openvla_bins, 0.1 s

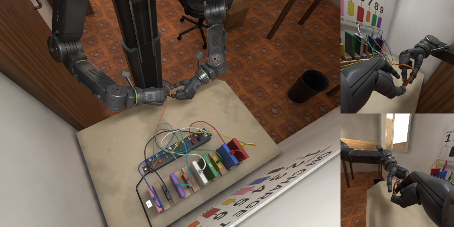R -23 -90 718, 35 -21 91, 93 10 -34, 1, tips 12 31 104, 13 51 106, 5 38 52, -8 36 47, -18 35 43. L 6 -87 723, -88 12 46, 14 -86 48, 12, tips 12 -22 104, 12 -57 105, 5 -37 62, -8 -34 56, -18 -33 50. Base. Camera 759, 1 -43 -90

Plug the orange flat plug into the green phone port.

128 128 128 128 128 128 0 128 128 128 128 128 128 128 128 128 128 128 128 128 128 128 126 128 129 130 127 129 37 128 127 128 128 128 128 128 128 128 128 128 128 128 128 128 128 128 128
